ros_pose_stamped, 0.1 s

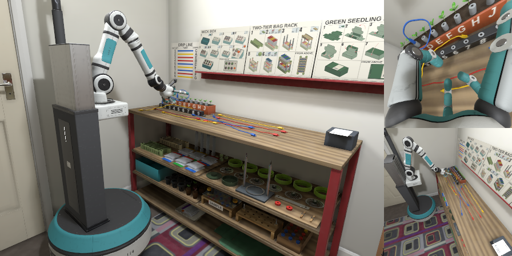R 606 -17 901, 83 13 -54, -53 -13 -84, 42, tips 0 -29 133, 113 -37 129, 17 23 133, -17 23 132, -113 -37 129. Base. Camera -622 -1312 1173, 71 65 -27, 68 -74 2
pose: {position: {x: 0.6064, y: -0.0169, z: 0.9008}, orientation: {x: -0.681, y: 0.555, z: -0.318, w: 0.357}}
gripper: {position: 0.0416}
thumb: {thumb_x: 0.0000, thumb_y: -0.0289, thumb_z: 0.1325}
index: {index_x: 0.1127, index_y: -0.0368, index_z: 0.1290}
middle: {middle_x: 0.0170, middle_y: 0.0234, middle_z: 0.1327}
ring: {ring_x: -0.0169, ring_y: 0.0232, ring_z: 0.1324}
little: {little_x: -0.1126, little_y: -0.0367, little_z: 0.1292}
base: {forward: 0.0000, left: 0.0000, turn_left: 0.000}

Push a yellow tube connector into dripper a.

pose: {position: {x: 0.5870, y: -0.0133, z: 0.9097}, orientation: {x: -0.730, y: 0.494, z: -0.333, w: 0.336}}
gripper: {position: 0.0421}
thumb: {thumb_x: 0.0000, thumb_y: -0.0288, thumb_z: 0.1325}
index: {index_x: 0.1133, index_y: -0.0371, index_z: 0.1295}
middle: {middle_x: 0.0174, middle_y: 0.0238, middle_z: 0.1322}
ring: {ring_x: -0.0173, ring_y: 0.0237, ring_z: 0.1324}
little: {little_x: -0.1128, little_y: -0.0368, little_z: 0.1289}
base: {forward: 0.0001, left: -0.0002, turn_left: 0.000}
